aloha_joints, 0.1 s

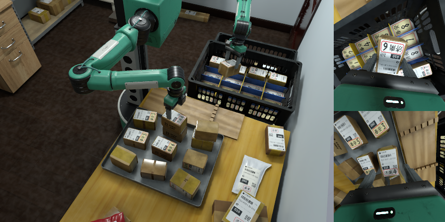R joints 76 100 -73 124 -86 92 35, 369 -511 952, 0 0 -100, 18 98 0, 85. L joints 86 24 -93 105 88 -71 -45, 525 -21 880, 0 -27 -96, -82 55 -15, 70. Torso joints 572. Base. Camera 629 -1222 1916, -24 57 -79, 92 38 0
[1.504, 0.427, -1.621, 1.825, 1.541, -1.243, -0.781, 0.64, 1.330, 1.746, -1.268, 2.172, -1.498, 1.598, 0.619, 0.78, 0.572, 0.000, 0.000, 0.000]

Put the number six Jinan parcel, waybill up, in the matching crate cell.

[1.502, 0.427, -1.655, 1.797, 1.525, -1.284, -1.075, 0.61, 1.329, 1.745, -1.266, 2.172, -1.497, 1.600, 0.620, 0.78, 0.572, 0.000, 0.000, 0.000]
